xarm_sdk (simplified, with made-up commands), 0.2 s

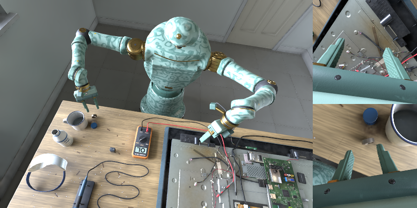R 493 -430 55, 41 26 -87, 53 -85 0, 45. L 619 187 201, 23 -26 -94, -49 80 -34, 76. Camera 894 -74 878, -51 0 -86, -13 99 8
right.set_servo_cartesian([493.2, -429.9, 54.7, -179.8, -29.4, 32.2])
right.set_gripper_position(348)
left.set_servo_cartesian([618.7, 186.5, 200.8, -160.2, 3.1, -147.2])
left.set_gripper_position(585)

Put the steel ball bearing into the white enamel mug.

right.set_servo_cartesian([495.7, -429.5, 51.1, -179.8, -29.4, 32.1])
left.set_servo_cartesian([618.8, 186.4, 200.8, -160.2, 3.1, -147.2])
